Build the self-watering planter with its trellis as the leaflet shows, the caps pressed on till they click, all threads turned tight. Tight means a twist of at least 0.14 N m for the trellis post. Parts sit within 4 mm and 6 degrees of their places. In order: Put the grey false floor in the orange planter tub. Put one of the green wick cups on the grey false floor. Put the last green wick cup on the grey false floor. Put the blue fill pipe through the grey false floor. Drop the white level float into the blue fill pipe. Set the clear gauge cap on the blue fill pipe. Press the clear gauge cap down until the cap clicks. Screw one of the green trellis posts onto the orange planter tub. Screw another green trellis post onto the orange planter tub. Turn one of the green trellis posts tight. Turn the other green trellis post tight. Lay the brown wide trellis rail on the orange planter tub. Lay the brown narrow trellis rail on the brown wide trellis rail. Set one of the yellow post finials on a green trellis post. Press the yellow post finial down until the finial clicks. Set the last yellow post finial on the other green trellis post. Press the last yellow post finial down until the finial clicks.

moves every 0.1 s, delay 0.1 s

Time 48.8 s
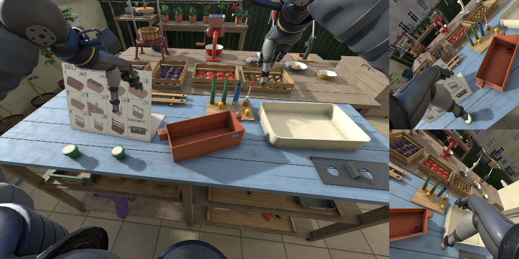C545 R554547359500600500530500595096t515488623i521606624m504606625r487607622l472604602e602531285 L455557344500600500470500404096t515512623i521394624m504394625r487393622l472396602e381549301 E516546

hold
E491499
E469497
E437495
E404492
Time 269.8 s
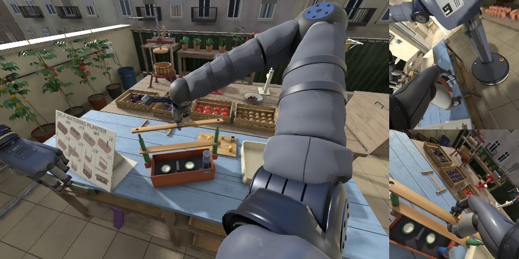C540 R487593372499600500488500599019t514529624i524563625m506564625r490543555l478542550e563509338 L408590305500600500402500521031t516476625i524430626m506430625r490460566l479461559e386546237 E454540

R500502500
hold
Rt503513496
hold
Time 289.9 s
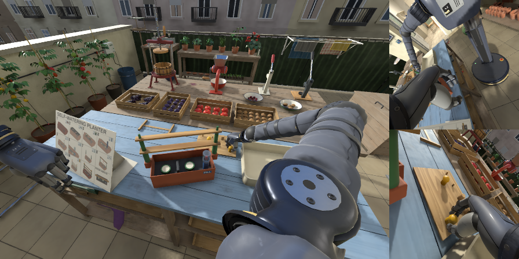C540 R557659398500600500462500593021t515528625i524564626m506564625r490540566l479539560e599555328 L408590305500600500402500521031t516476625i524430626m506430625r490460566l479461559e386547237 E454540

Rt501512496i499497498m500497498r500500497l500500497
Rt501516496i499495498m500495498
R500498500t501513497i499494498m500494498r500500497l501500497e505505495
R500489500i499493498m500493498r500500497e510502490
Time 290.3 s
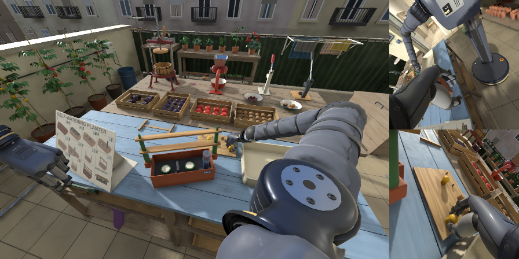C540 R557659398500600500462500593018t515531624i524564625m506564625r490540564l479539557e599555328 L408590305500600500402500521031t516476625i524430626m506430625r490460566l479461559e386547237 E454540

R499476499500499500500r500500497l501501498
R498461498500497500500r500500497l500501498
R496451498500495500500r500500497l500500498
R493447497500494500500l500500498
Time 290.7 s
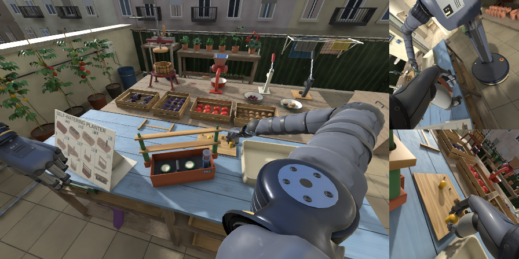C540 R557648398500600500461500592017t515531624i524563625m506564625r490540560l479540555e604553322 L408589305500600500402500521031t516476625i524430626m506430625r490460566l479461559e386546237 E454540

R489447496500494500500r500501498l500501498
R484448495500495500500e508500487
R479449494501495500500e505503491
R474452492501494500500r500501499l500501499
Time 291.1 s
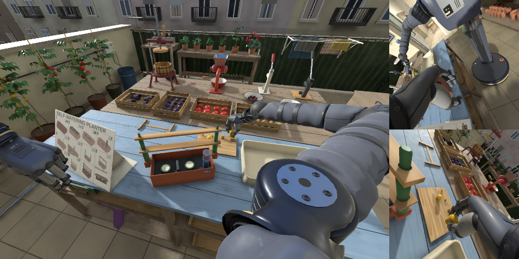C540 R552624397500600501453499588017t515531624i524563625m506564625r490541558l478541552e609551314 L408589305500600500402500521031t516476625i524430626m506430625r490460566l479461559e386546237 E454540

R470456490500494500500
R464460489500495499500
R460464488500495500500r499501499
R457470487500495500500
